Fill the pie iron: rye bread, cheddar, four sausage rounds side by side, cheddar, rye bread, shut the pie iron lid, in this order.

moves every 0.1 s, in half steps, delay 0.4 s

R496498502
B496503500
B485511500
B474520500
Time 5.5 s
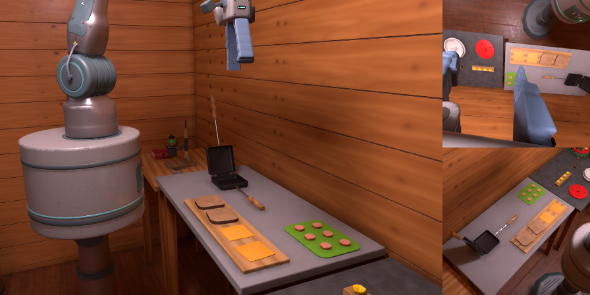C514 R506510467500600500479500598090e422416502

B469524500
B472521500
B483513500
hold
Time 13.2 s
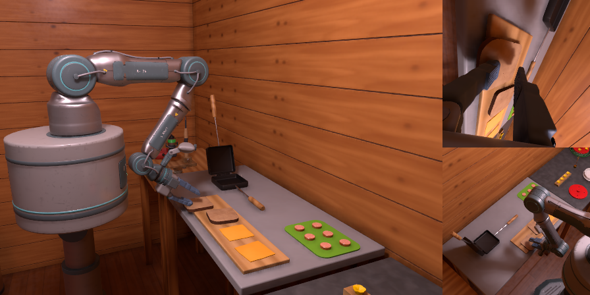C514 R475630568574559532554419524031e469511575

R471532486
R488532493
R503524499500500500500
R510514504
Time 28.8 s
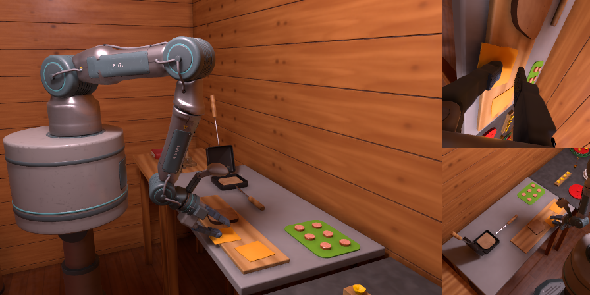C514 R502633508571564530559423524028e477500481

R489526498494500510500
R502518504
R509508508
R512502507499500502500
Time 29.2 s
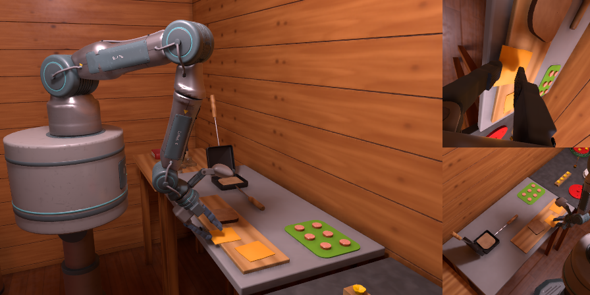C514 R495637504557579524573438529028e476494482

R507502504496500510500
R501506503494500517500
R499504502494500513500
hold
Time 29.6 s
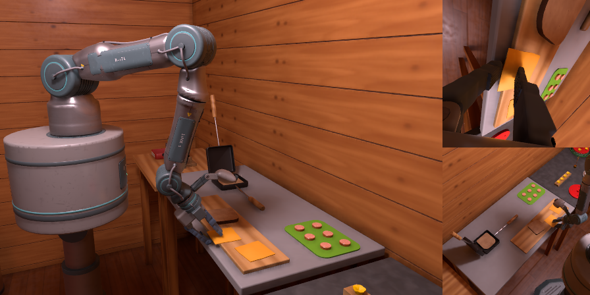C514 R497640505555580522574440530028e478495485

R497498501
hold
R497498501500500500472
hold
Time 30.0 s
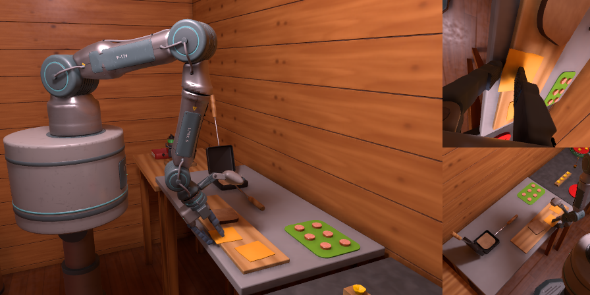C514 R497641505548585520579448532028e478492489

hold
hold
hold
hold
R501488503500500496500
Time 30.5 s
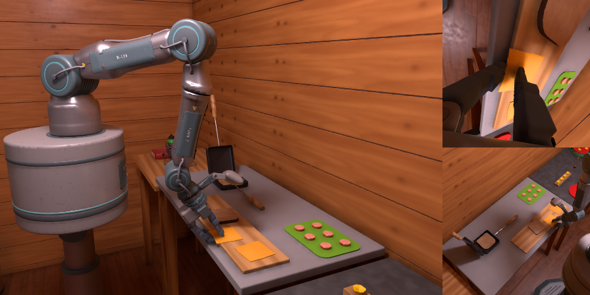C514 R497641505548585520579448532002e478492489

R504470505506500487500
R507456504508500479500
R507452504512500472500
R510452506513500468500
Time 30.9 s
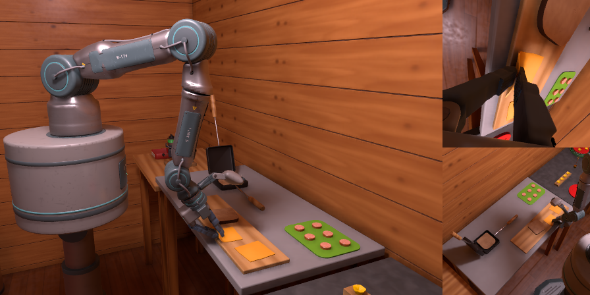C514 R497640506549585520579447532001e478492489

R512452507513500468500
R512448507511500471500
R512442507510500476500
R510452506508500484500
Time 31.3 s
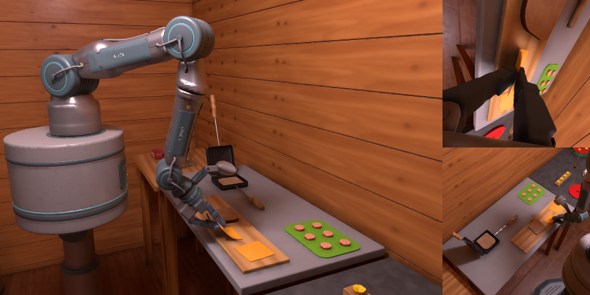C514 R499631506564572526567431527001e476492482

R504474505
hold
hold
hold
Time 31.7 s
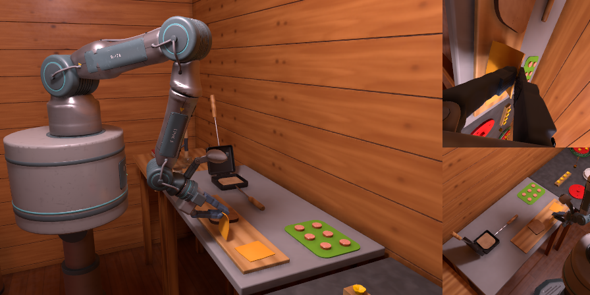C514 R502620507575559530555419521001e474491479

R497498501
hold
hold
hold
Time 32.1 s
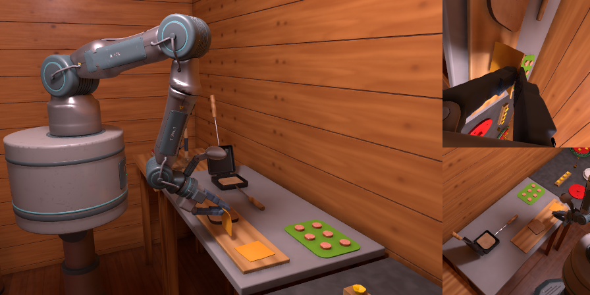C514 R502620508575558531554419521001e474490479

hold
hold
hold
hold
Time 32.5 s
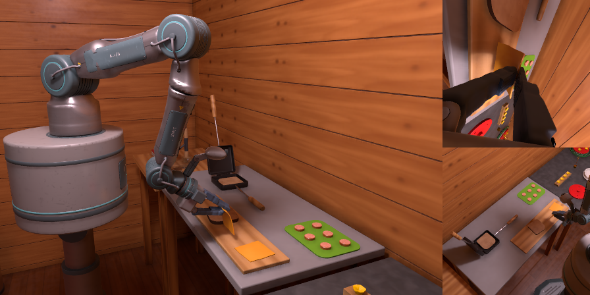C514 R502620507575558531554419521001e474490479

hold
hold
hold
R499498506
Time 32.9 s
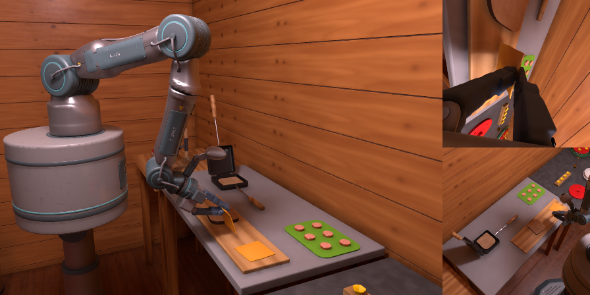C514 R502620507575558531554419521001e474490479

R500496533
R506496565
R511498592498500499500
R512498606
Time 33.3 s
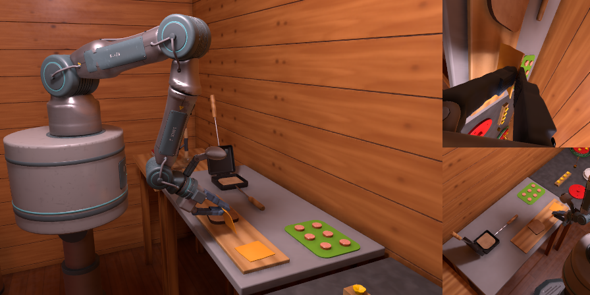C514 R502620508575558531554419521001e474491479

R510498610
R510496610
R512496609
R512496609
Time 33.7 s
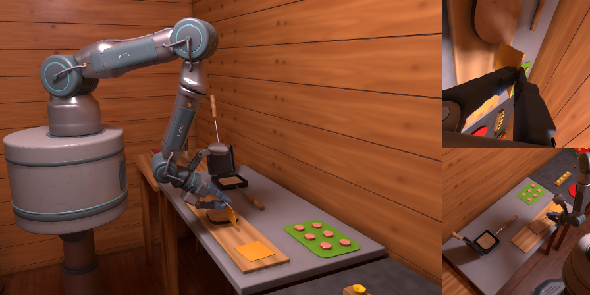C514 R505620526575558531554419521001e481491502

R512496609499498497500
R514496610
R512496609501500498500
R512496609
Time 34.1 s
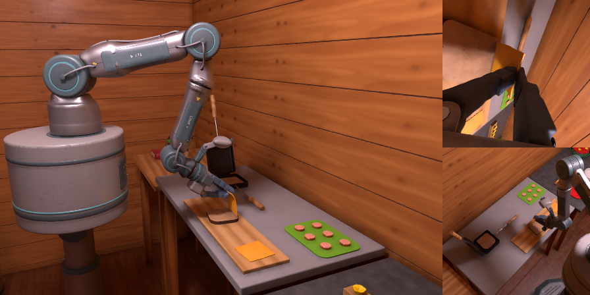C514 R508620549575558531554419521001e481490533

R513496607501500498500
R513496607
R513496607
R513496607
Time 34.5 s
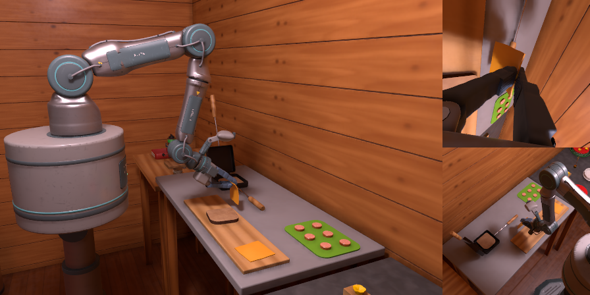C514 R511619573576557531553418521001e473489559

R513496607
R512496606501498498500
R512496606
R513496604501500498500
